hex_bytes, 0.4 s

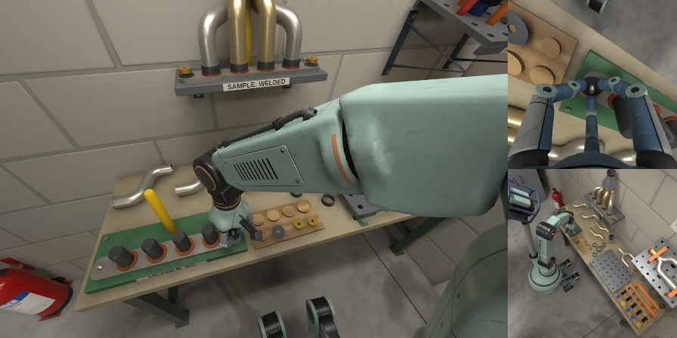R -58 478 238, 0 100 1, -97 0 -26, 22, tips 0 -18 145, 17 9 145, -18 9 145. Base. Head -14 45. Camera 1281, 0 70 71, 100 0 0

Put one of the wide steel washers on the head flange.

800800800800800800B3C8007418278DF87F83C744873840800800800800800
